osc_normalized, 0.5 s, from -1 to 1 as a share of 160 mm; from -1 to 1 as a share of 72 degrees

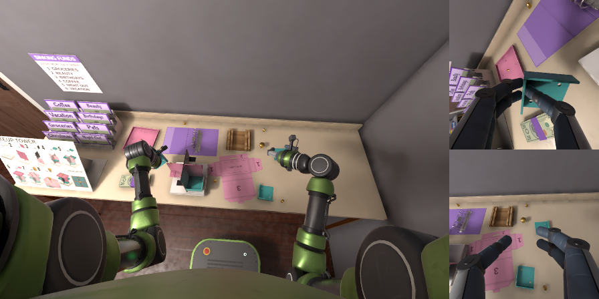R 521 -198 302, 70 6 -71, 9 -100 1, 39, tips 0 -29 146, 12 28 147, -12 28 147. L 540 392 155, 61 34 -72, -46 -59 -67, 0, tips 0 8 145, 12 -8 146, -12 -8 146. Base. Camera 99 5 1006, 50 4 -87, 7 -100 0

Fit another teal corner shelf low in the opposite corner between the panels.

[0.002, -0.002, -0.001, 0.000, 0.000, 0.000, 0.38, 0.000, 0.000, 0.000, 0.000, 0.000, 0.000, 0.000, 0.000, 0.000, 0.047, -0.241, -0.091, -0.241, 0.245, 0.324, 1.00, 0.000, 0.000, 0.000, 0.000, 0.000, 0.000, 0.000, 0.000, 0.000, 0.000, 0.000, 0.000]
